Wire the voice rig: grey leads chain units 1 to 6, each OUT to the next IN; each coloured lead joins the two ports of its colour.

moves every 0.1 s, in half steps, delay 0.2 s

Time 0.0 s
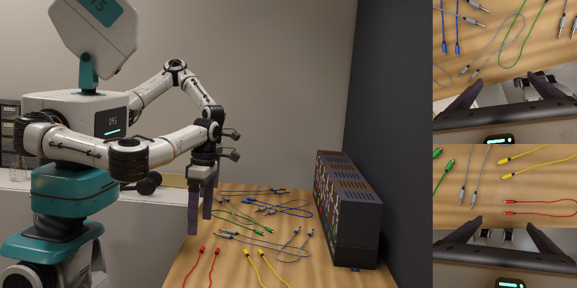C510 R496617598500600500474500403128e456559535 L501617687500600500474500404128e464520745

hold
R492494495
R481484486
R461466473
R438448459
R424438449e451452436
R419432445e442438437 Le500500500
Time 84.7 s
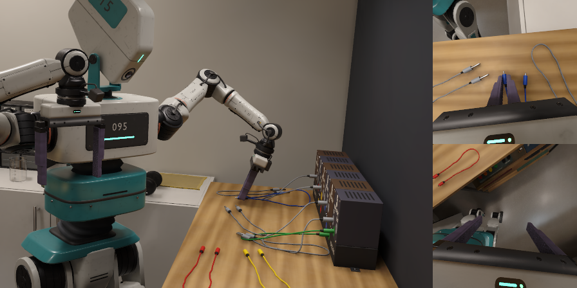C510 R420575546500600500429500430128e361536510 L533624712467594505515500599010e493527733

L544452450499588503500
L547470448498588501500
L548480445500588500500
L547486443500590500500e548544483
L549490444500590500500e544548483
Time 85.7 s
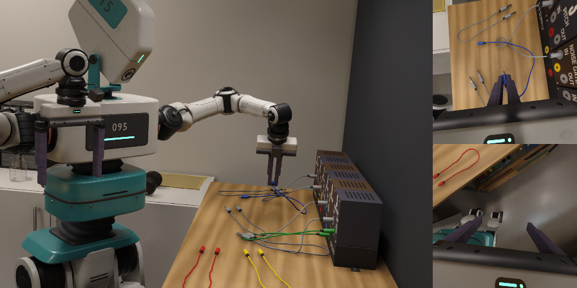C510 R420575546500600500429500430128e361536510 L557605683508594533597500475010e514544725

L548488445500590500500
L548486442500590500500
L551490443499590498500
L554500443499588498500
L557520451500578500500
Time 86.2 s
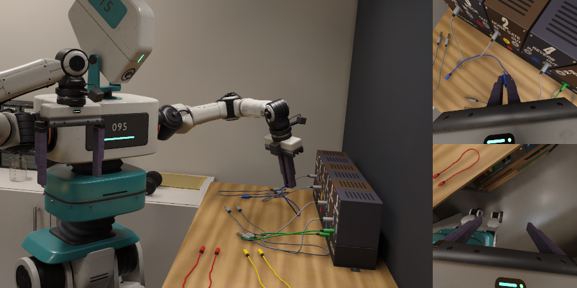C510 R420575546500600500429500430128e361536510 L571602667530594516545500411010e517547723

L556550461500562500500
L549560476500540500500
L531546489
L513528498499504498500
hold
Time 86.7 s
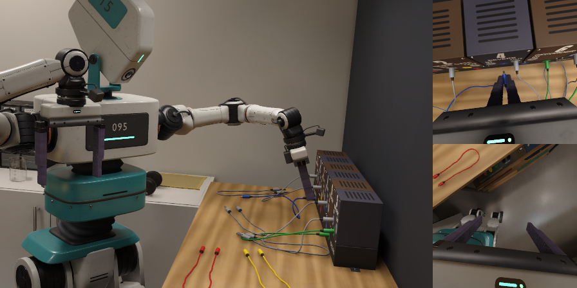C510 R420575546500600500429500430128e361536510 L585612657533594497490500401010e520553720

hold
L500500500
hold
hold
hold
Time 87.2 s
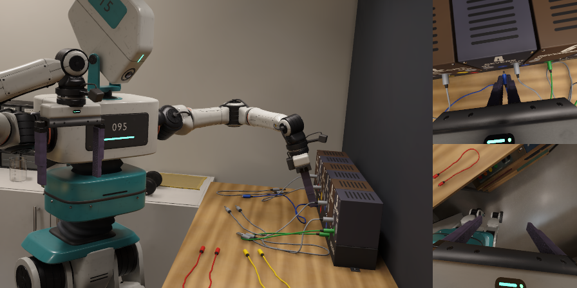C510 R420575546500600500429500430128e361536510 L586614657534594496489500401010e520552721

hold
L509500499501500502500
L519500500
L520502501501498502500
L519500500
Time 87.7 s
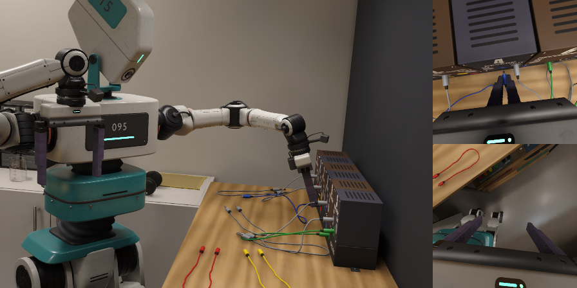C510 R420575546500600500429500430128e361536510 L588614656533594496489500401010e521555719

L519498497
L527498497
L532500498
L537500498
hold
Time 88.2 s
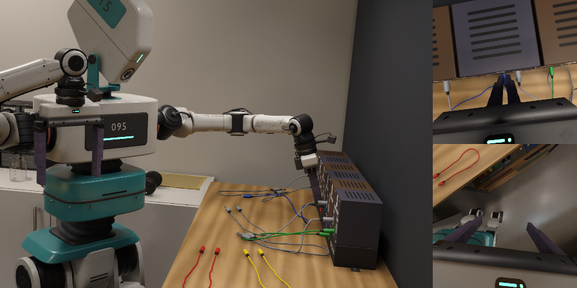C510 R420575546500600500429500430128e361536510 L591614656531595497490501401010e524561715

hold
hold
L531500496
L522500497
L504500499
L496500501
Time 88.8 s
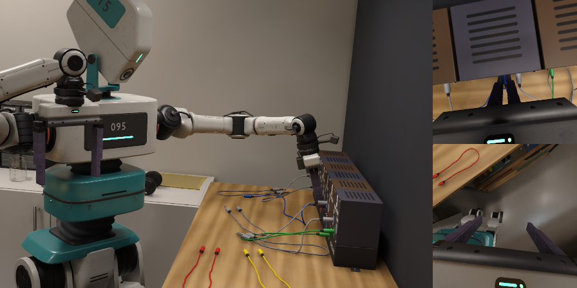C510 R419575546500600500429500430128e361536510 L591614656529596498490501401010e525562715

hold
hold
L497498499500500500511
hold
hold
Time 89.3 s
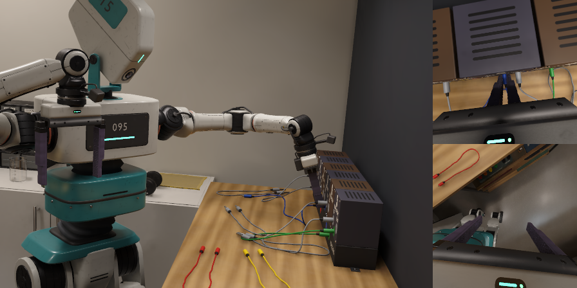C510 R420575546500600500429500430128e361536510 L591614656533594497490500401010e523558717

hold
hold
hold
L497498499
L488486500
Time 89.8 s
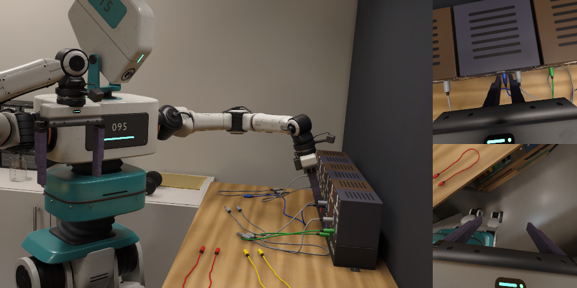C510 R420575546500600500429500430128e361536510 L591614656533594497490500401021e523558717

L476470504500496500500
L454450518500482500500
L436440534500466500500
L433458555500442500500
L440484573498420501500e468458524
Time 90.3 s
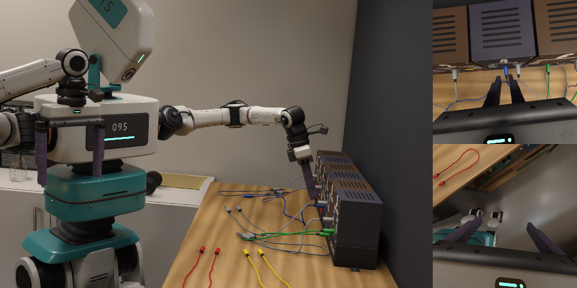C510 R420575546500600500429500430128e361536510 L581604660534594502503500400021e518549722

L449504579498412501500
L453512581501410502500
L455516582501410502500
L457514581500410500500
L458514582501410502500
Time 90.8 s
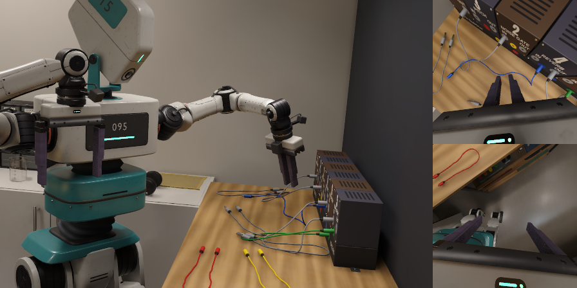C510 R420575546500600500429500430128e361536510 L567604681523594525575500434021e510539727

L457514581501410502500
L457514581500412500500
L456514579502412499500e470478512
L456514579502412499500e472482511
L457514581500412500500
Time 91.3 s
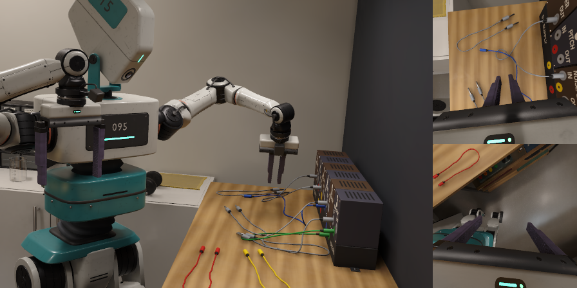C510 R420575546500600500429500430128e361536510 L555608704496594533599500513021e503532730

L457514581500412500500
L458514578501412502500
L462512573501418502500
L464510566502428499500
L474508548502448499500
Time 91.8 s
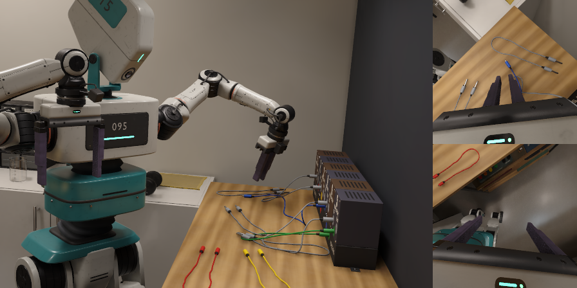C510 R420575546500600500429500430128e361536510 L544612726471594519556501583021e494526733

L484504530500468500500e490504507
L494502513500486500500
hold
L500500500
hold
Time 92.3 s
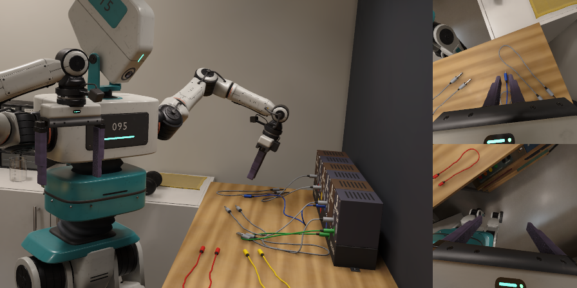C510 R420575546500600500429500430128e361536510 L540613733468594510530500595021e491526734

hold
L497514499
L496532501
L496550501501498502500
L493562500
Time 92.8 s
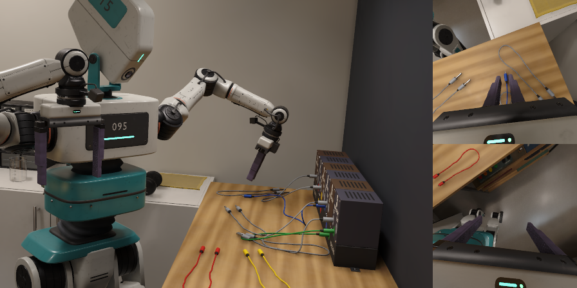C510 R420575546500600500429500430128e361536510 L539616733468594510531500595021e491526734

L494560502
L496550501
L498536501
L500522500
L502510499
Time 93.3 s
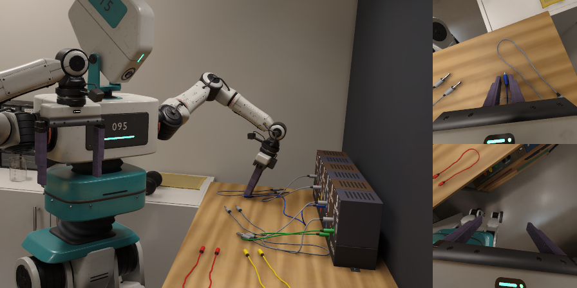C510 R420575546500600500429500430128e361536510 L538631734467594510530500595021e496531734

L500502500
hold
hold
hold
L500500500500500500478
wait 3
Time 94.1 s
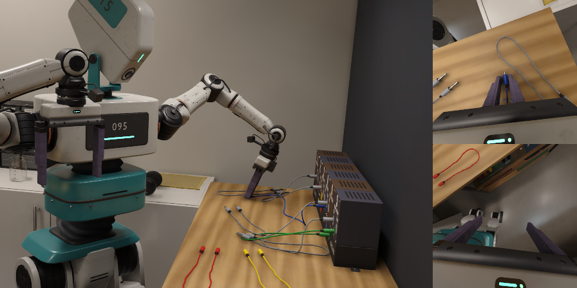C510 R420575546500600500429500430128e361536510 L538632733467594511530500595020e496531734

hold
hold
L503490498500504500500
L506474491500512500500
L513450480500524500500e488488500
L521422467500540500500e488488500
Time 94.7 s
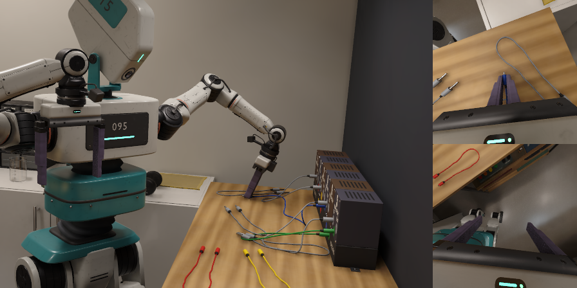C510 R420575546500600500429500430128e361536510 L539630733467594511532500595010e496530733

L530414447500556500500
L537426426500574500500
L541448409499586503500
L543470398499588503500
L544486395498590501500
